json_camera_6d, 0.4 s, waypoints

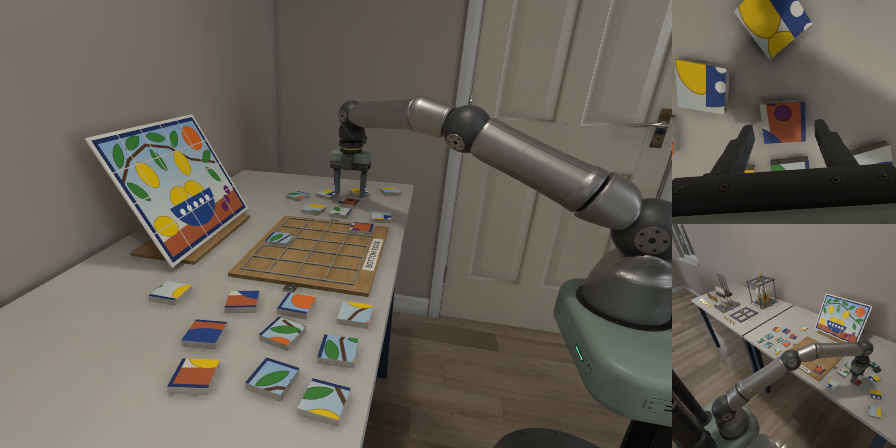R 41 -96 1209, -2 92 38, 94 14 -30, 66. Base. Camera 415, 2 -92 -38
{"arm": {"position": [0.041, -0.096, 1.209], "rotation": [0.330, -0.356, 0.874, 0.944, 0.143, -0.299], "gripper": 0.066}, "base": [0.000, 0.000, 0.000]}

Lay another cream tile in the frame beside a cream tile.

{"arm": {"position": [0.040, -0.074, 1.217], "rotation": [0.352, -0.353, 0.867, 0.936, 0.153, -0.318], "gripper": 0.066}, "base": [0.000, 0.000, 0.000]}
